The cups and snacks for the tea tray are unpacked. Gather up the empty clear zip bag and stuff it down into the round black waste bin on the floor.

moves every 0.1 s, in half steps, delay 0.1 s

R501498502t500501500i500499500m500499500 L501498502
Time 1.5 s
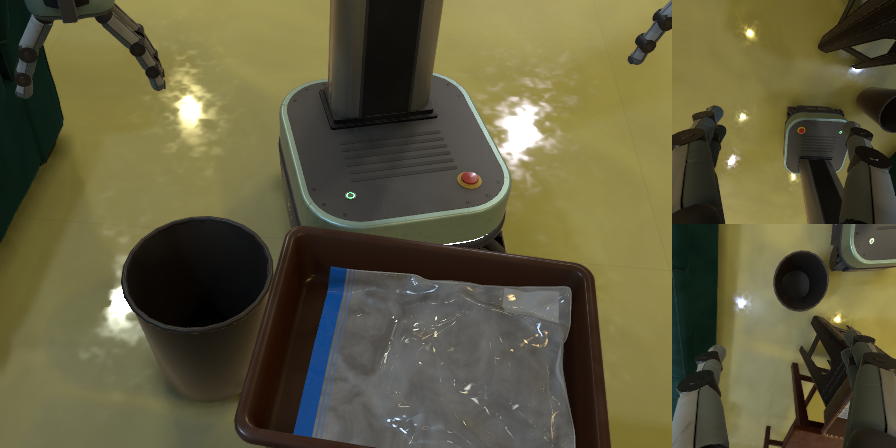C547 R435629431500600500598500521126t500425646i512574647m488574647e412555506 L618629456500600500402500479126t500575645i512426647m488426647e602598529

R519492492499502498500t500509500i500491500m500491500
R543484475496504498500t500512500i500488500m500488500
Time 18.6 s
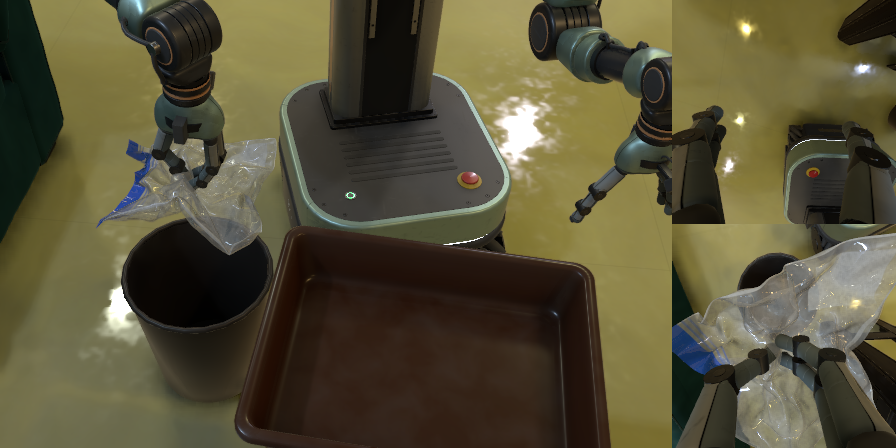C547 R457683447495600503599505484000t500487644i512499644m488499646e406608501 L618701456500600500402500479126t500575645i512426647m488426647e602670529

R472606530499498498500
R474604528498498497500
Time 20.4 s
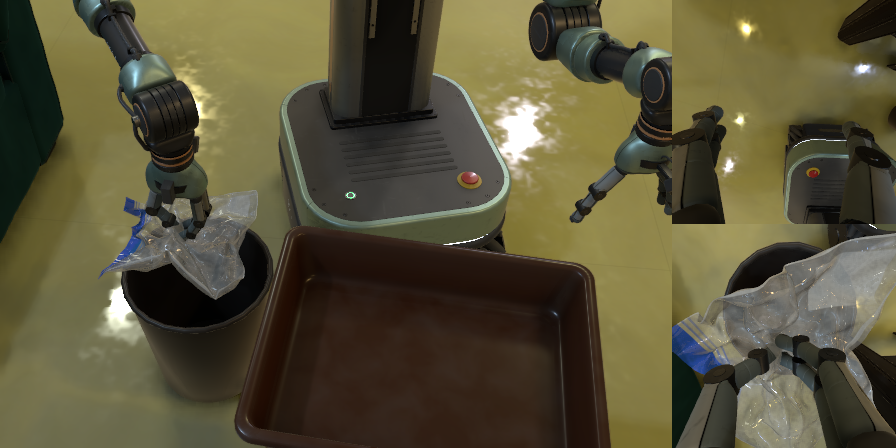C547 R449717455499600501599501485000t500487644i512499644m488499646e414633521 L618701456500600500402500479126t500575645i512426647m488426647e602670529

R506582501497500500500
R506582501497500500500
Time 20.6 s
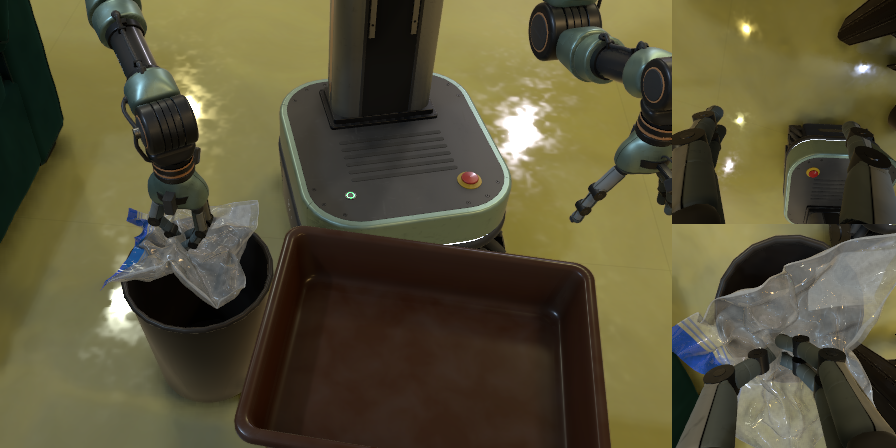C547 R449725455500600501599500485000t500487644i512499644m488499646e418639524 L618701456500600500402500479126t500575645i512426647m488426647e602670529

R507584503
R506584501
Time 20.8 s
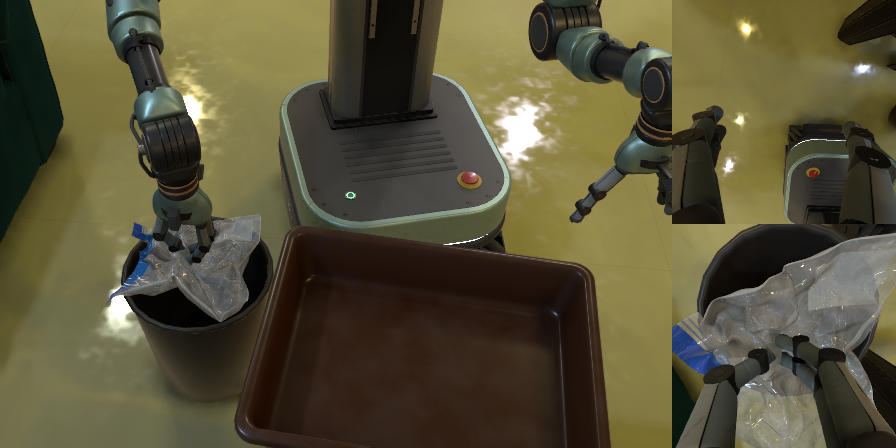C547 R449734455501600500599499485000t500487644i512499644m488499646e426647526 L618701456500600500402500479126t500575645i512426647m488426647e602670529

R506586501498500501500
R503582500
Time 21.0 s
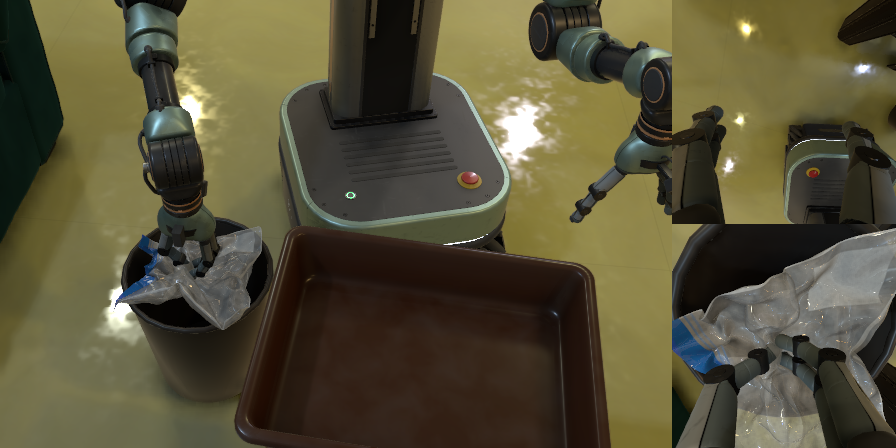C547 R450743455501600500599499485000t500487644i512499644m488499646e433653527 L618701456500600500402500479126t500575645i512426647m488426647e602670529

R503584500
R502584499
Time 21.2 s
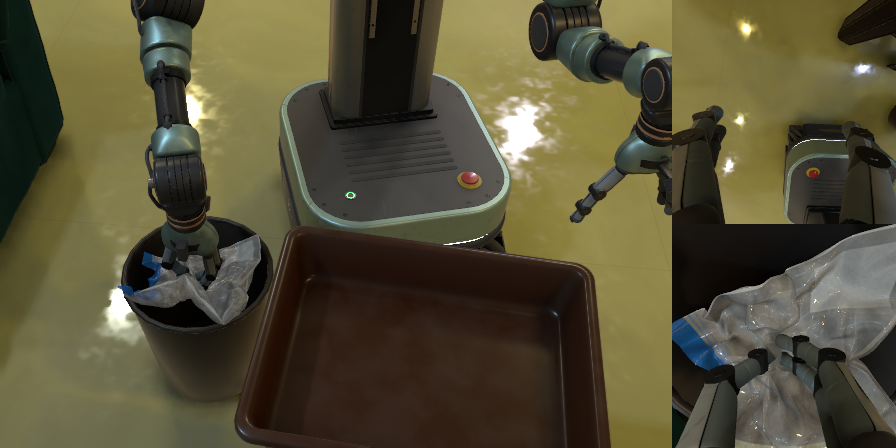C547 R450752455501600500599499485000t500487644i512499644m488499646e439658527 L618701456500600500402500479126t500575645i512426647m488426647e602670529

R503584498
R502582499
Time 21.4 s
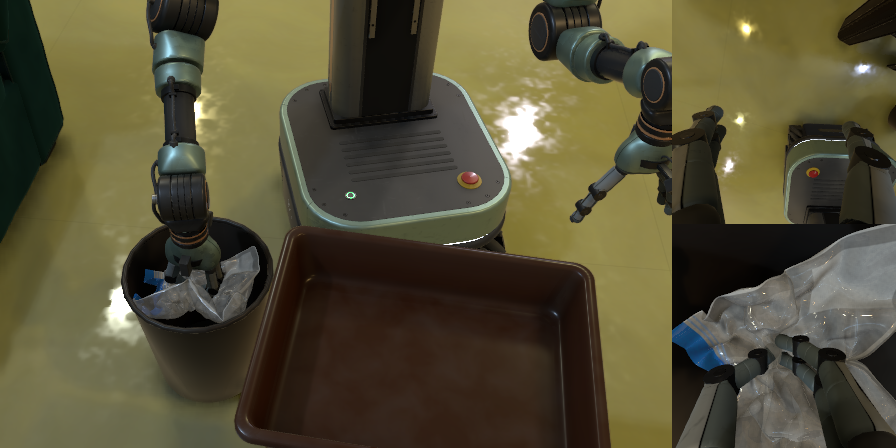C547 R450761455501600500599499485000t500487644i512499644m488499646e444661524 L618701456500600500402500479126t500575645i512426647m488426647e602670529

R502584499
R500582497500500500500
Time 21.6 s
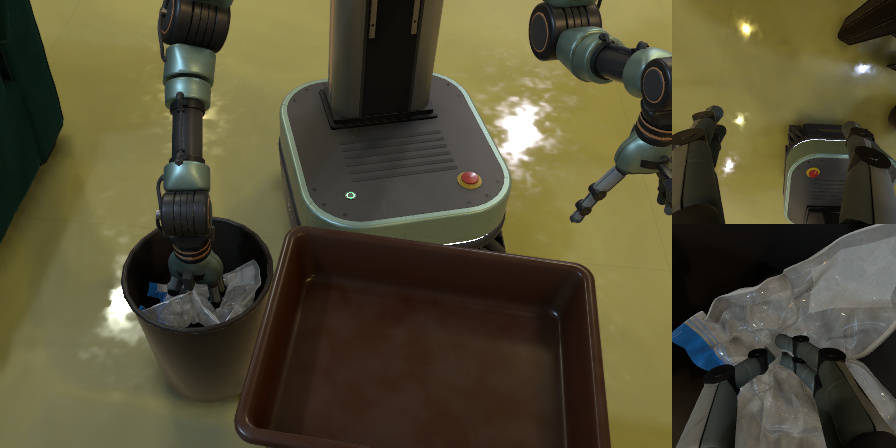C547 R451769455501600500599499485000t500487644i512499644m488499646e450664521 L618701456500600500402500479126t500575645i512426647m488426647e602670529

R502578499
R500570500
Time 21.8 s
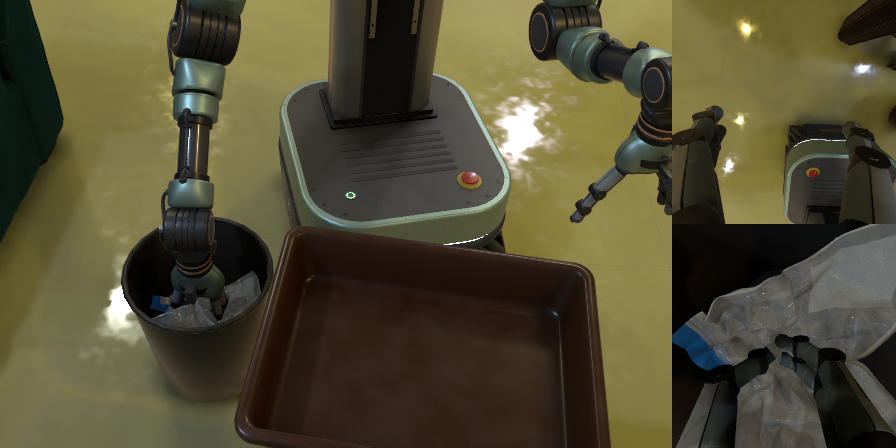C547 R451778454501600500599499485000t500487644i512499644m488499646e454666515 L618701456500600500402500479126t500575645i512426647m488426647e602670529

R501558504501500502500
R501544504503500500500
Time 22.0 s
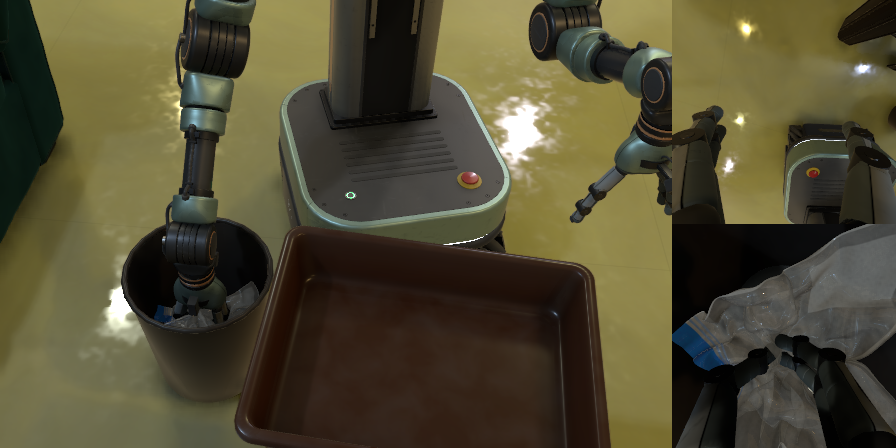C547 R451785454501600500599499485000t500487644i512499644m488499646e459667508 L618701456500600500402500479126t500575645i512426647m488426647e602670529

R503526505
hold
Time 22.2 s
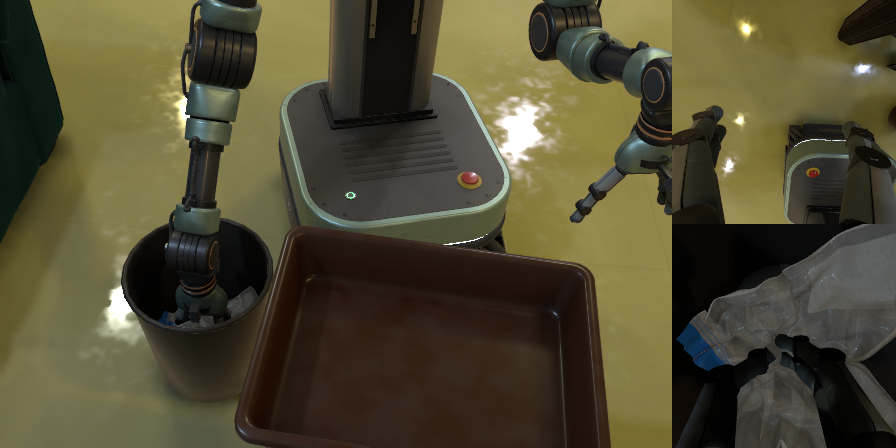C547 R451789455501600501599499485000t500487644i512499644m488499646e462666500 L618701456500600500402500479126t500575645i512426647m488426647e602670529

hold
R498498501
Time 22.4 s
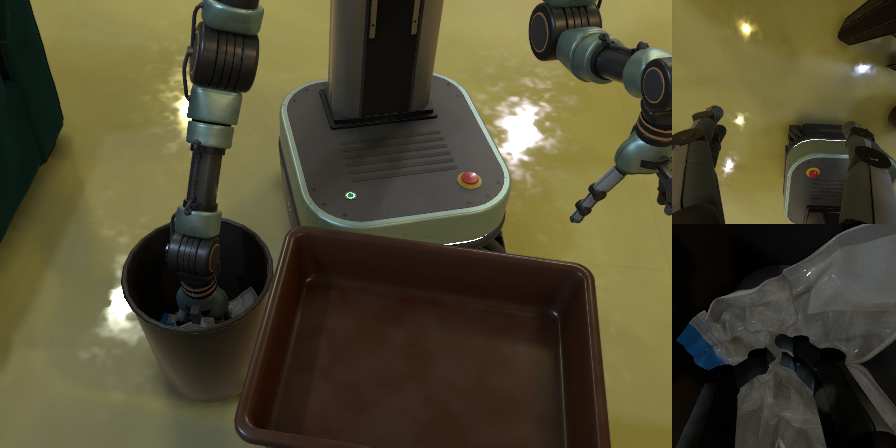C547 R452790455501600501599499485000t500487644i512499644m488499646e464666497 L618701456500600500402500479126t500575645i512426647m488426647e602670529

hold
hold
